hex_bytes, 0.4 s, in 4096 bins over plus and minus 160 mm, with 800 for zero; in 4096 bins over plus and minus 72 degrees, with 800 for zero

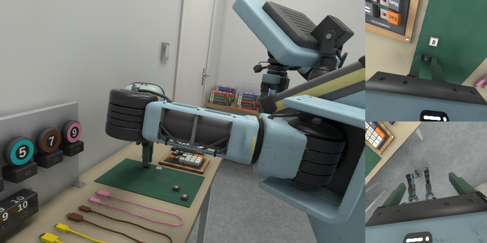R 331 165 887, 0 100 0, 68 0 73, 110. L -85 372 799, 0 100 0, -21 0 -98, 25. Base. Camera 398, 3 27 96, 99 -10 0

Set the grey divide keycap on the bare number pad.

800800800800800800000800802850800800800C5C800800800
